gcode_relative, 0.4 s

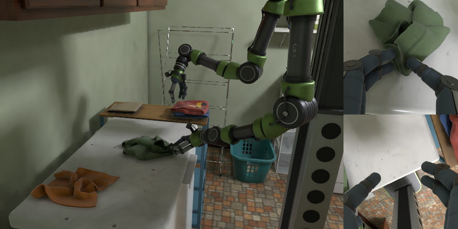R 508 -276 1033, -1 0 -100, -39 -92 0, 60, tips 0 -39 145, 12 38 146, -12 38 147. L 461 12 894, 87 1 -50, 5 -100 7, 16, tips 0 17 144, 12 -16 146, -12 -16 146. Base. Camera 238 1150 1496, 19 -91 -36, -98 -21 2

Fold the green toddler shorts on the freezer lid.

T2 G91 G1 X0.0 Y0.2 Z-0.9 A0.0 B0.0 C0.0 S34.7
T2 M100 (thumb) 0.0 1.1 0.4
T2 M100 (index) 0.0 0.3 -0.2
T2 M100 (middle) 0.0 0.2 0.2
